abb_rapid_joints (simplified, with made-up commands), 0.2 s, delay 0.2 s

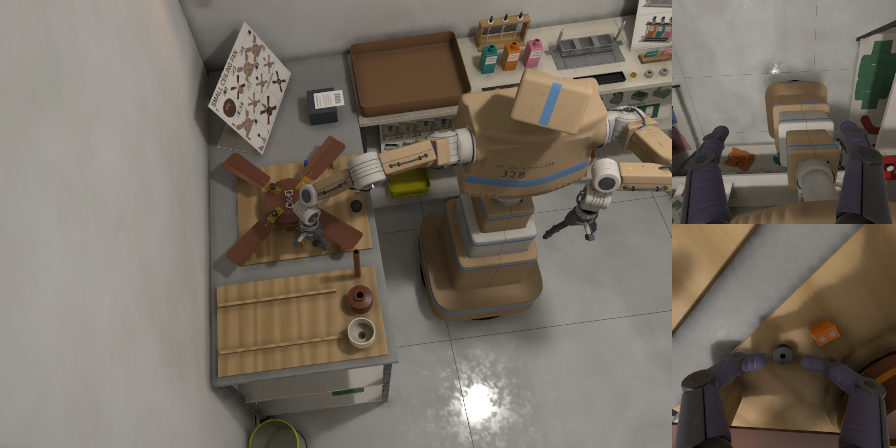R joints -41 125 -68 78 30 36 -103, 141 -727 28, 0 0 -100, -70 -71 0, 34, tips 0 -26 130, 0 25 131. L joints 115 9 -88 120 -84 23 -68, 282 92 152, 0 0 -100, 0 -100 0, 126, tips 0 75 146, 0 -74 147. Torso joints 454. Base. Camera 970 -629 1754, -46 -1 -89, 11 99 -7
T_ROB_R: MoveAbsJ [-41.1,125.0,-67.9,77.8,30.2,35.5,-103.0], v10, fine, tool0;
T_ROB_R: g_MoveTo 34.4;
T_ROB_R: Set_thumb [0.0,-25.7,130.1];
T_ROB_R: Set_index [0.0,25.3,130.6];
T_ROB_L: MoveAbsJ [115.1,9.5,-87.5,119.7,-83.6,22.7,-68.0], v10, fine, tool0;
T_ROB_L: g_MoveTo 126.1;
T_ROB_L: Set_thumb [0.0,74.6,146.0];
T_ROB_L: Set_index [0.0,-74.1,146.5];
Set_torso [453.7];
Set_base [0.0,0.0,0.0];

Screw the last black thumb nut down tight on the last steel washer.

T_ROB_R: MoveAbsJ [-43.3,123.7,-65.3,77.4,29.2,34.0,-103.4], v60, fine, tool0;
T_ROB_R: g_MoveTo 34.9;
T_ROB_R: Set_thumb [0.0,-25.6,130.1];
T_ROB_R: Set_index [0.0,25.4,130.5];
